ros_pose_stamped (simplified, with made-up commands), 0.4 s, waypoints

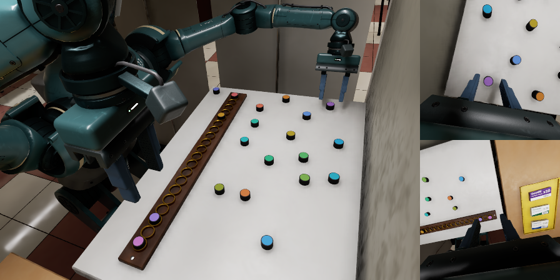R 400 -311 280, 0 0 -100, 0 -100 0, 44. L 584 312 43, 0 -39 -92, -100 0 0, 44. Base. Camera 607 -492 532, -38 67 -63, 91 40 -12
right_pose: {position: {x: 0.3995, y: -0.3108, z: 0.2802}, orientation: {x: 1.000, y: 0.000, z: 0.000, w: 0.000}}
right_gripper: {position: 0.0437}
left_pose: {position: {x: 0.5845, y: 0.3120, z: 0.0431}, orientation: {x: 0.693, y: -0.693, z: 0.138, w: 0.141}}
left_gripper: {position: 0.0445}
base: {forward: 0.0000, left: 0.0000, turn_left: 0.000}

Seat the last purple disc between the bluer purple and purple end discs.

right_pose: {position: {x: 0.3994, y: -0.3109, z: 0.2801}, orientation: {x: 1.000, y: 0.000, z: 0.000, w: 0.000}}
left_pose: {position: {x: 0.5859, y: 0.3112, z: 0.0395}, orientation: {x: 0.693, y: -0.693, z: 0.139, w: 0.139}}
base: {forward: -0.0002, left: 0.0001, turn_left: 0.000}
